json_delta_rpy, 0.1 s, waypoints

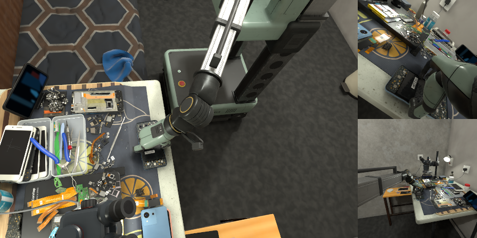R 483 603 -1, 0 0 -100, 100 7 0, 35, tips 15 13 112, 15 82 113, 6 45 63, -10 43 56. Camera 540 828 725, -20 -40 -90, -97 17 14

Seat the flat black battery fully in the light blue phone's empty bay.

{"arm": {"position": {"x": -0.1, "y": -0.3, "z": 6.4}, "thumb": {"thumb_x": 0.0, "thumb_y": -1.1, "thumb_z": 1.3}, "index": {"index_x": 0.3, "index_y": 0.0, "index_z": 0.9}, "middle": {"middle_x": 0.0, "middle_y": -0.7, "middle_z": 0.5}, "ring": {"ring_x": 0.0, "ring_y": -0.8, "ring_z": 0.6}}}
